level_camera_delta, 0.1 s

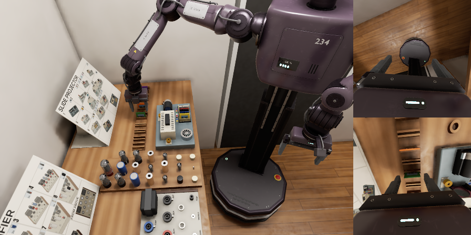R -230 785 816, 0 100 0, 100 0 4, 64. L 411 667 424, 0 100 0, -93 0 37, 110. Base. Camera 864, -3 73 69, 100 4 0

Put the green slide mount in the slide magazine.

R499503500500501500500 L499500500 B500500500
